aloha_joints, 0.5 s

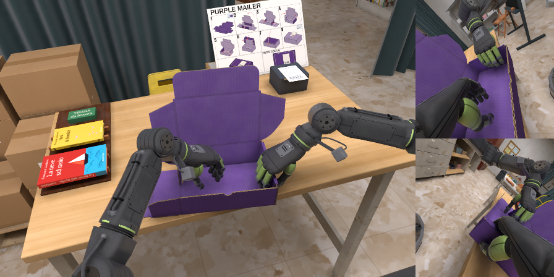R joints 84 26 -78 91 106 -63 -32, 457 33 825, 0 9 -100, -5 99 9, 3, tips 17 47 121, 20 66 125, 4 64 123, -12 61 121, -27 67 109. L joints 76 51 -60 89 105 -76 -37, 514 201 846, 3 -6 -100, -31 95 -6, 34, tips 15 -23 124, 22 -71 125, 3 -72 125, -12 -71 122, -28 -73 109. Torso joints 227. Base. Camera -28 311 1461, 75 -16 -64, -26 -96 -6
[1.331, 0.895, -1.050, 1.560, 1.828, -1.319, -0.645, 0.35, 0.015, -0.023, 0.124, 0.022, -0.071, 0.125, 0.003, -0.072, 0.125, -0.012, -0.071, 0.122, -0.028, -0.073, 0.109, 1.473, 0.453, -1.353, 1.594, 1.851, -1.099, -0.555, 0.03, 0.017, 0.047, 0.121, 0.020, 0.066, 0.125, 0.004, 0.064, 0.123, -0.012, 0.061, 0.121, -0.027, 0.067, 0.109, 0.227, 0.000, 0.000, 0.000]

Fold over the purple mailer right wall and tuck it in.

[1.231, 0.971, -1.078, 1.776, 1.838, -0.989, -0.045, 0.37, 0.015, -0.022, 0.124, 0.022, -0.071, 0.125, 0.004, -0.072, 0.125, -0.013, -0.073, 0.122, -0.028, -0.074, 0.109, 1.474, 0.448, -1.350, 1.618, 1.882, -1.169, -0.630, 0.00, 0.018, 0.068, 0.109, 0.020, 0.051, 0.121, 0.004, 0.058, 0.121, -0.012, 0.060, 0.120, -0.027, 0.067, 0.109, 0.227, 0.000, 0.000, 0.000]
